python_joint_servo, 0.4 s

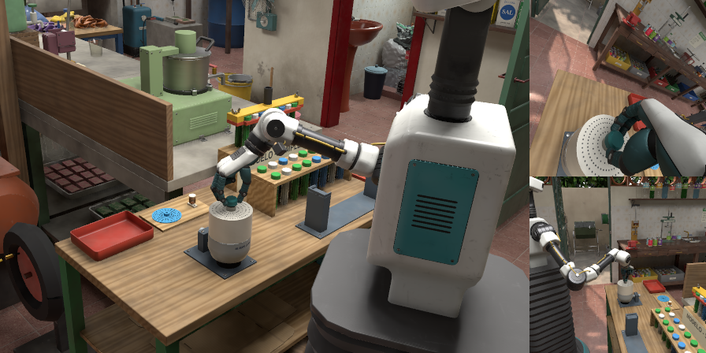R joints 7 50 107 67 -73 -22, 452 -376 197, 1 1 -100, 81 59 1, 24, tips 15 28 124, 23 67 125, 6 67 125, -10 41 58, -22 41 53. Torso joints 447. Base. Camera 25 833 881, 25 -87 -43, -95 -30 6
arm.servo_j([0.119, 0.877, 1.873, 1.168, -1.269, -0.386])
arm.gripper.move(0.024)
arm.move_thumb(0.015, 0.028, 0.124)
arm.move_index(0.023, 0.067, 0.125)
arm.move_middle(0.006, 0.067, 0.125)
arm.move_ring(-0.010, 0.041, 0.058)
arm.move_little(-0.022, 0.041, 0.053)
torso.move(0.447)
base.move(0.000, 0.000, 0.000)

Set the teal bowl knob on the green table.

arm.servo_j([0.484, 0.701, 1.484, 1.361, -1.846, -1.240])
arm.gripper.move(0.009)
arm.move_thumb(0.016, 0.044, 0.120)
arm.move_index(0.022, 0.060, 0.123)
arm.move_middle(0.006, 0.059, 0.122)
arm.move_ring(-0.010, 0.041, 0.057)
arm.move_little(-0.022, 0.042, 0.051)
